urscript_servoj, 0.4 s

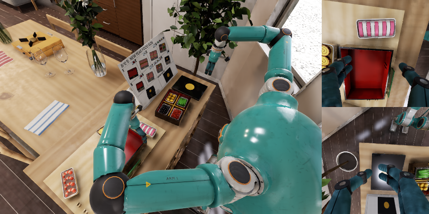R joints 116 101 -77 119 107 -90 -59, 429 -339 144, -1 0 -100, -24 97 0, 13, tips 0 -16 145, 12 15 147, -12 15 147. L joints 123 81 -89 108 -74 84 -121, 485 253 104, -6 -1 -100, -99 -12 6, 108, tips 0 64 146, 12 -62 147, -12 -62 147. Torso joints 366. Base. Camera 184 463 777, 36 -49 -79, -77 -64 4
servoj([2.0240, 1.7619, -1.3517, 2.0742, 1.8657, -1.5656, -1.0316]) # right
rq_move(228) # right
set_thumb([0.000, -0.016, 0.145]) # right
set_index([0.012, 0.015, 0.147]) # right
set_middle([-0.012, 0.015, 0.147]) # right
servoj([2.1384, 1.4170, -1.5596, 1.8909, -1.2839, 1.4680, -2.1151]) # left
rq_move(36) # left
set_thumb([0.000, 0.064, 0.146]) # left
set_index([0.012, -0.062, 0.147]) # left
set_middle([-0.012, -0.062, 0.147]) # left
set_torso([0.366])
set_base([0.000, 0.000, 0.0000])

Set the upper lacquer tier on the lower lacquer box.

rq_move(229) # right
servoj([2.0834, 1.5174, -1.5493, 1.8475, -1.3317, 1.4539, -2.2839]) # left
rq_move(12) # left
set_thumb([0.000, 0.070, 0.145]) # left
set_index([0.012, -0.069, 0.147]) # left
set_middle([-0.012, -0.069, 0.146]) # left
